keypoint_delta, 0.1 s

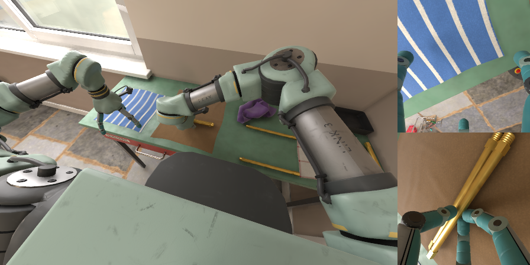R -43 481 381, 15 85 50, -24 52 -82, 6, tips 0 -19 146, 5 3 147, -7 4 146. L -334 454 363, 0 100 0, 96 0 -28, 142, tips 0 82 147, 71 -41 147, -71 -41 147. Base. Head 16 56. Camera 1245, 0 83 56, 100 0 0

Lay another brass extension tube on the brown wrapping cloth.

R500503500498503494501497504t500505498i492495495m506497496 L500500500 B500500500
